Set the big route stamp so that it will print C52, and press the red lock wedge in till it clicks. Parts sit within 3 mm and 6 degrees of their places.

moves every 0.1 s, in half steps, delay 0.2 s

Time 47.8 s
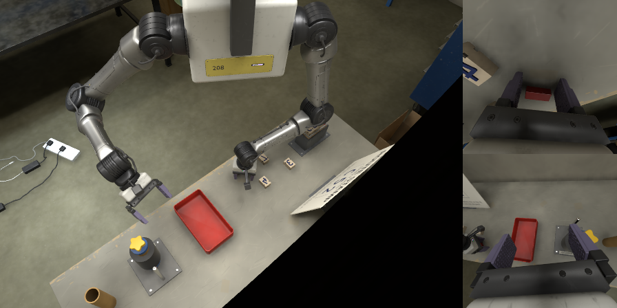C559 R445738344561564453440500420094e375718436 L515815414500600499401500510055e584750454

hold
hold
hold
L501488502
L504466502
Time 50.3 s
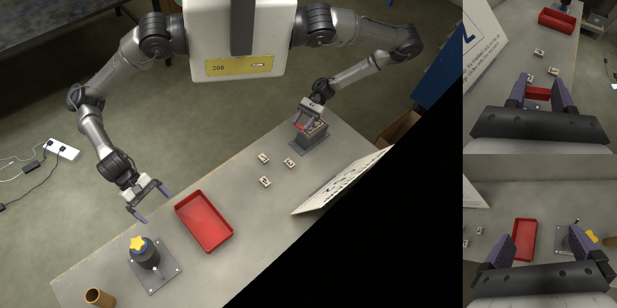C559 R445738344561564453440500420094e375718436 L575772453441537428423501564043e650689478

L578506557474518526500
L568512549479514523500
L550520535486510518500
L533526522490506511500
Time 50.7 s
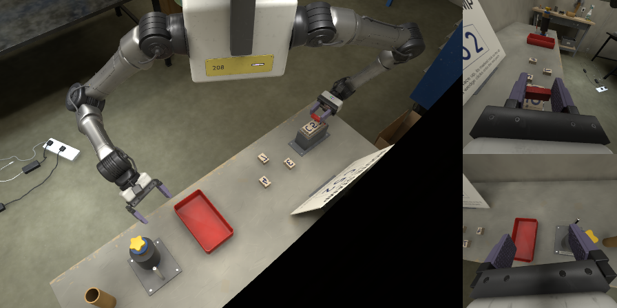C559 R445738344561564453440500420094e375718436 L593772466426509433433500574043e649692479

L512520509494502506500
L503508501
hold
hold
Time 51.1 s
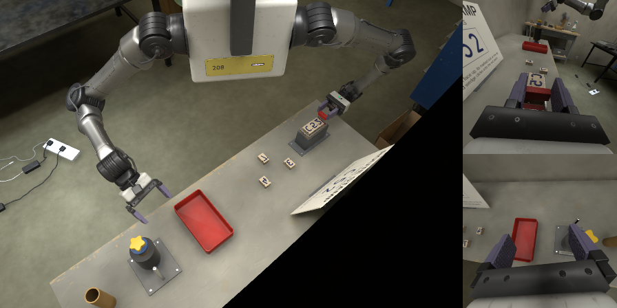C559 R445738344561564453440500420094e375718436 L599776470423499437437500577043e646698480

L500508500
L500516500
L499522498498500501500
L499524498
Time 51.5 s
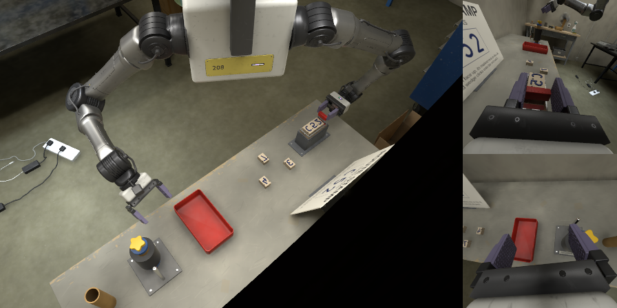C559 R445738344561564453440500420094e375718436 L599777470423499436436500577043e646699480

L500524500
L500522500
L500518500
L500514500
